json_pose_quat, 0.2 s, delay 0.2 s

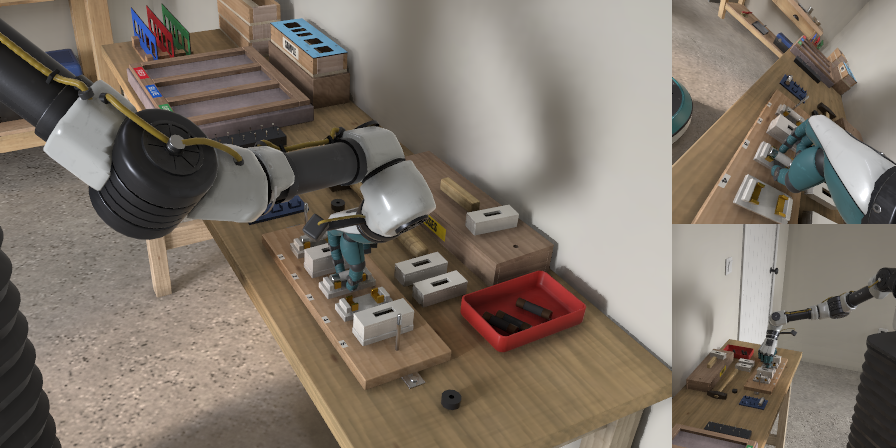R 363 -517 841, 5 3 -100, 66 75 5, 11, tips 15 29 124, 16 65 126, 6 45 65, -10 42 58, -21 40 52. Base. Camera -443 -849 1504, 77 33 -55, 41 -91 1
{"arm": {"position": [0.363, -0.517, 0.841], "rotation": [0.018, 0.355, 0.935, 0.021], "gripper": 0.011, "thumb": [0.015, 0.029, 0.124], "index": [0.016, 0.065, 0.126], "middle": [0.006, 0.045, 0.065], "ring": [-0.010, 0.042, 0.058], "little": [-0.021, 0.040, 0.052]}, "base": [0.000, 0.000, 0.000]}

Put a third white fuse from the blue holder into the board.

{"arm": {"position": [0.363, -0.517, 0.850], "rotation": [0.020, 0.355, 0.935, 0.021], "gripper": 0.014, "thumb": [0.015, 0.027, 0.124], "index": [0.015, 0.066, 0.126], "middle": [0.006, 0.044, 0.072], "ring": [-0.010, 0.041, 0.064], "little": [-0.022, 0.040, 0.057]}}
